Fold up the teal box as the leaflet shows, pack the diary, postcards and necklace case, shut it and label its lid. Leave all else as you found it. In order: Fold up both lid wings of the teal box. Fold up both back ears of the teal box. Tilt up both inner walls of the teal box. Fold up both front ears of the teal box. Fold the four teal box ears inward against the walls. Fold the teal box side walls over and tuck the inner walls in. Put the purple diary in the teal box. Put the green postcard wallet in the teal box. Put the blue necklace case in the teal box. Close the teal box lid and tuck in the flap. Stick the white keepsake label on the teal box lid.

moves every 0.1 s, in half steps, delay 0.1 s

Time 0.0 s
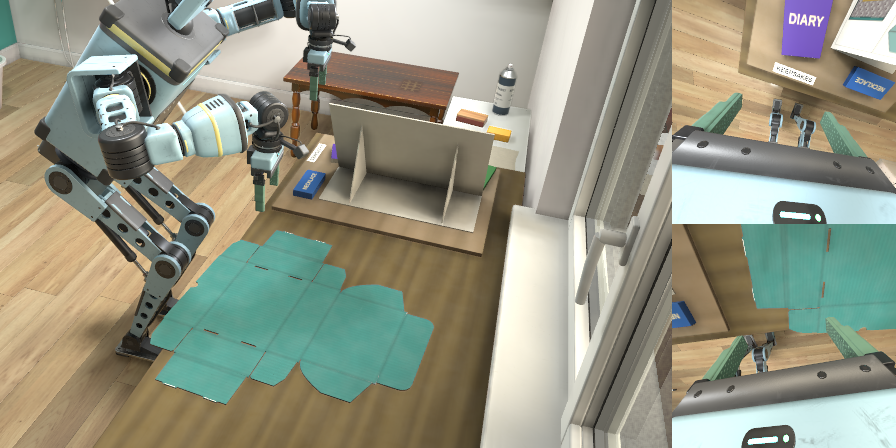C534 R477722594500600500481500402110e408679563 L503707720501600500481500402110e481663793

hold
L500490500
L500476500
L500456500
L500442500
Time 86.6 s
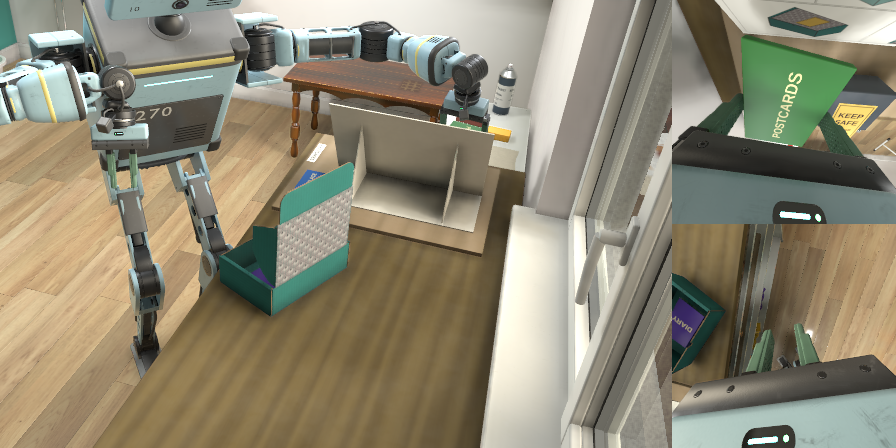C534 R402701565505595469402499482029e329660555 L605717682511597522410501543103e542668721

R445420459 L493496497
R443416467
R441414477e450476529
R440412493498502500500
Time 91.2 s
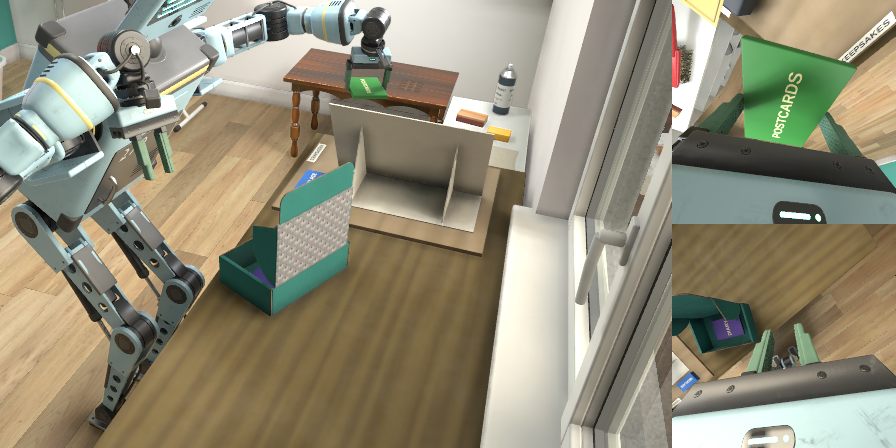C534 R436665516525594477432500427029e375650480 L538709736497598519401500484103e467667746

L471450407489508502500
L471450407489510502500
L471450405490510500500
L471452405490508500500e517478483
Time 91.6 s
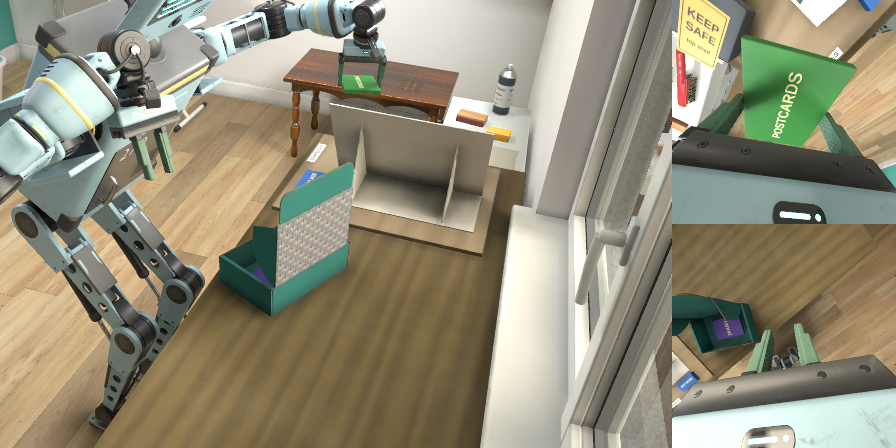C534 R436665516525594477432500427029e375650480 L532698716497599512400499491103e469665745

L469452405490508500500
L467454404490508500500
L468460402489508502500
L468462400489510502500
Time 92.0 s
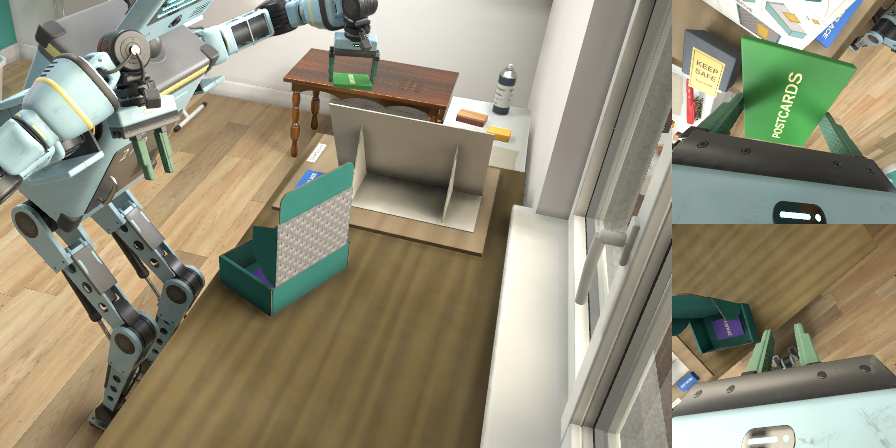C534 R436665516525594477432500427029e375650480 L525688696499600505400499497103e473661741

L466466400490510500500e528474469
L464470402490510500500e529472465
L464474402496510499500e533468457
L463478403502512500500
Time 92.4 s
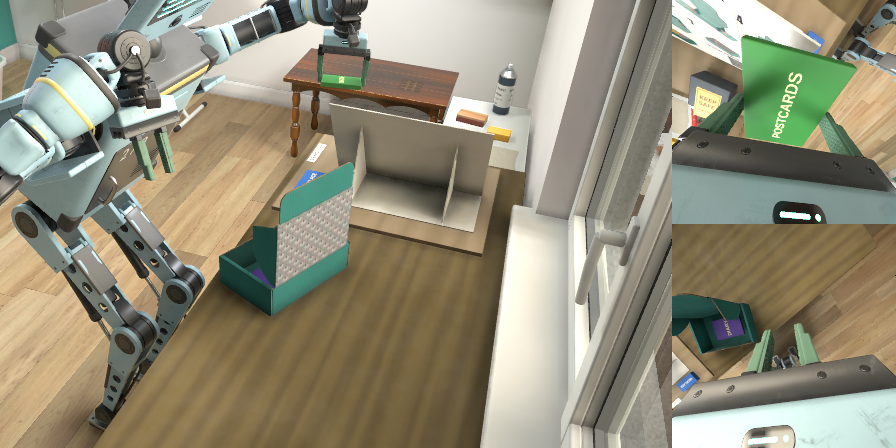C534 R436665516525594477432500427029e375650480 L517680674498600498400498505103e479656734

L462482401504516499500
L461486403506516499500
L461490403509516498500
L461492405509516498500e534466419
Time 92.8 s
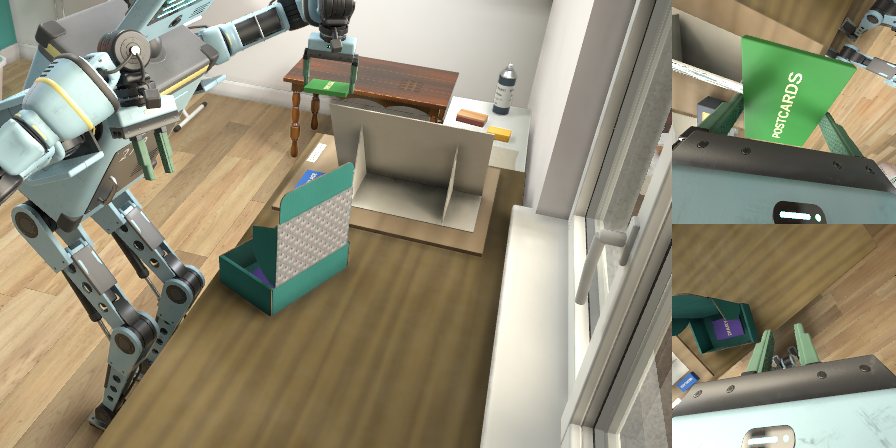C534 R436665516525594477432500427029e375650480 L509676653499600502401499515103e488649720

L459498405506516499500e527462413
L459500405506516499500
L459502403508516500500
L461504405509514498500
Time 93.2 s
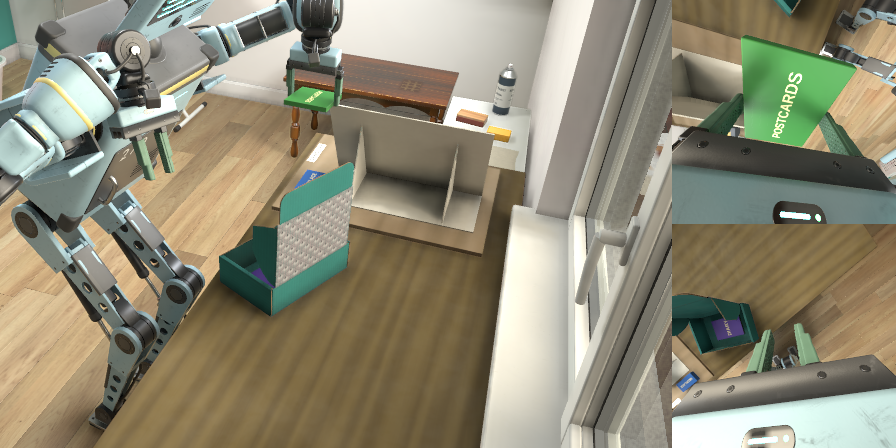C534 R436665516525594477432500427029e375650480 L500676632501600508404499527103e495641701

L459508403509516498500e509480398
L461514405507516497500e495468397
L465526408509518498500e488470402
L468538410509518498500e488488400
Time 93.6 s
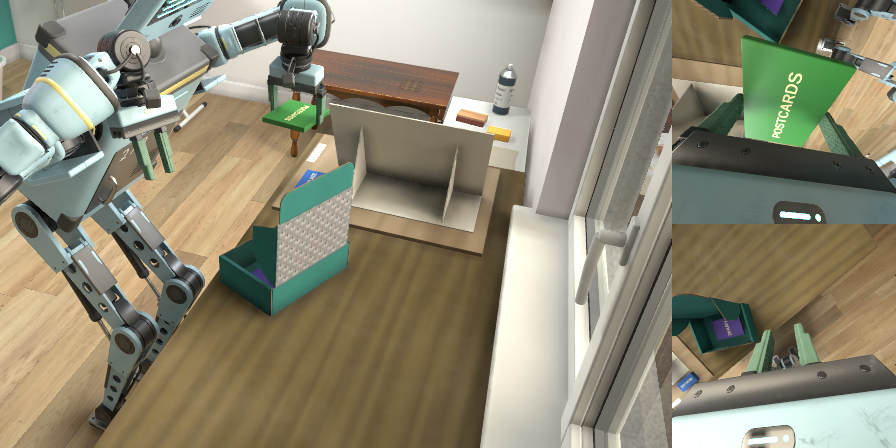C534 R436665516525594477432500427029e375650480 L491678611504599515407498538103e496636678

L473552416505518497500e493510407
L478566423502516498500e495526418
L484578432500516498500e497536428
L493586442501516496500e498542436
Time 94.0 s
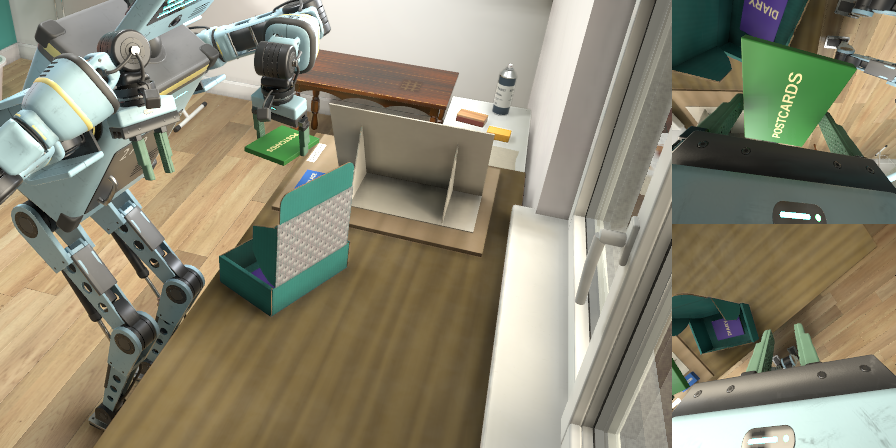C534 R436665516525594477432500427029e375650480 L485689593508598519413497550103e494637657

L497592451501514496500e498546445
L498596455500514498500e499550453
L500596457500514498500e496552455
L502596458501514496500e493556452
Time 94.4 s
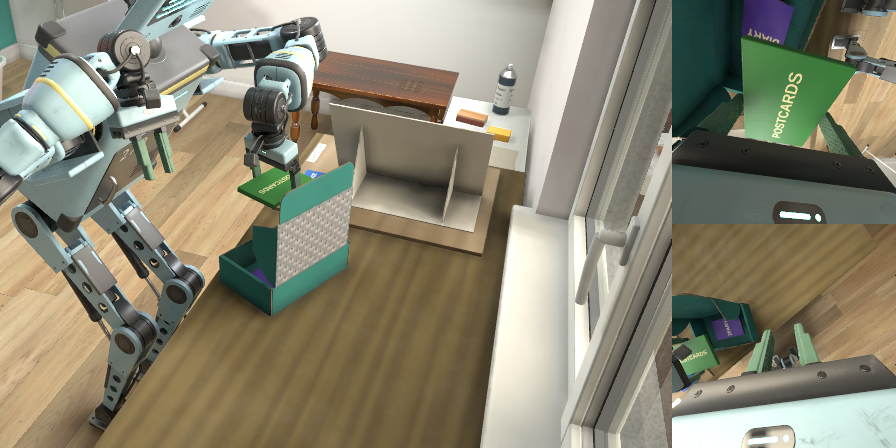C534 R436665516525594477432500427029e375650480 L484708581512597519419499559103e494647645

L515588452498512498500e492562454
L530580449498508498500e488562457
L537560456
L533532468
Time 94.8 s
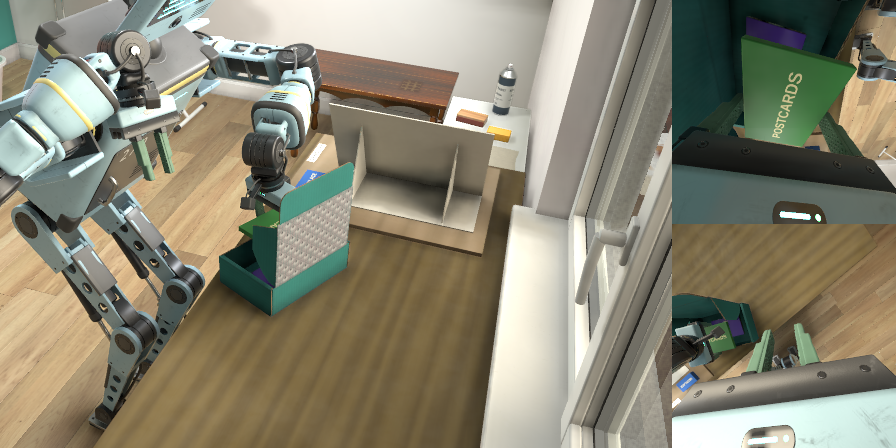C534 R436665516525594477432500427029e376651480 L488728571515597519424499565103e491660635

L519514483
hold
hold
hold
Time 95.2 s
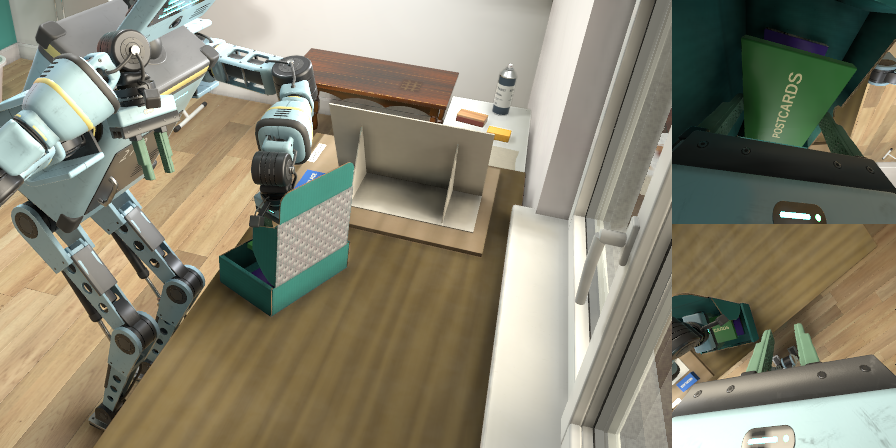C534 R436665516525594477432500427029e376650480 L492733566516597518425500566103e490664631

hold
L502518500
L502538500500502500500
L502560500
L500568498
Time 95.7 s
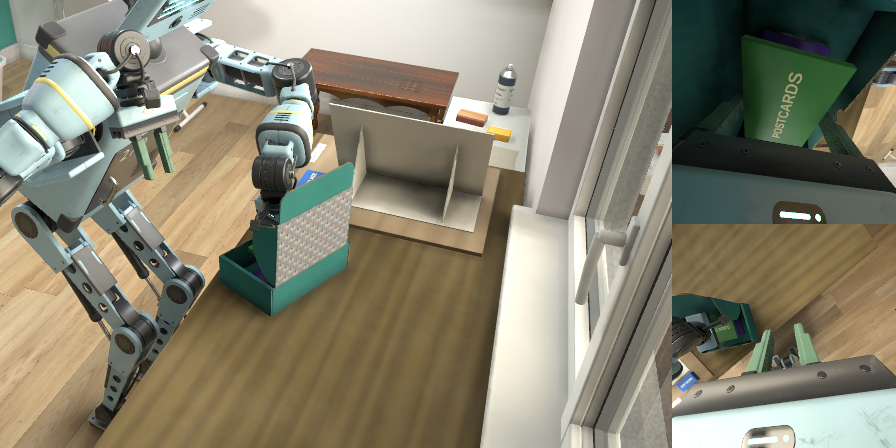C534 R436665516525594477432500427029e376650480 L492737566516597518425500566103e490667631

L500558500e494528491
L500536500
L500520500
L498514500
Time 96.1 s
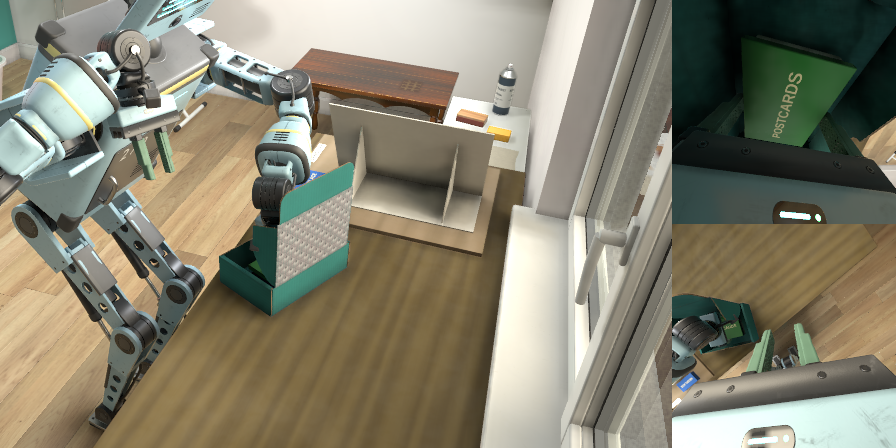C534 R436665516525594477432500427029e375650480 L493748566516597518425500566103e489673629

L500506500
L500502500500500500510
hold
hold
